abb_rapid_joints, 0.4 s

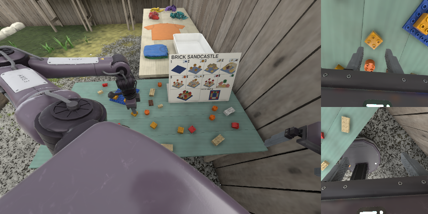R joints 150 46 -129 124 -76 36 158, 390 -210 268, 0 0 -100, 0 -100 0, 110. L joints 67 100 -81 130 -77 -6 77, 289 393 61, 0 0 -100, 68 74 0, 45. Torso joints 638. Base. Head 39 55. Camera 108 46 597, 44 36 -82, 63 -78 0
T_ROB_R: MoveAbsJ [149.9,46.0,-129.1,123.7,-76.0,36.4,158.3], vmax, fine, tool0;
T_ROB_R: g_MoveTo 110.0;
T_ROB_L: MoveAbsJ [66.6,99.6,-81.1,129.6,-76.6,-6.3,76.9], vmax, fine, tool0;
T_ROB_L: g_MoveTo 45.3;
Set_torso [637.7];
Set_base [0.0,0.0,0.0];
Set_head [39.2,55.4];

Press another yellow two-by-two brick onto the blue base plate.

T_ROB_R: MoveAbsJ [150.0,46.0,-129.1,123.8,-76.0,36.4,158.3], vmax, fine, tool0;
T_ROB_L: MoveAbsJ [64.6,79.8,-78.8,137.2,-83.7,-13.0,68.4], vmax, fine, tool0;
Set_base [-0.1,0.0,0.0];
Set_head [39.1,55.4];
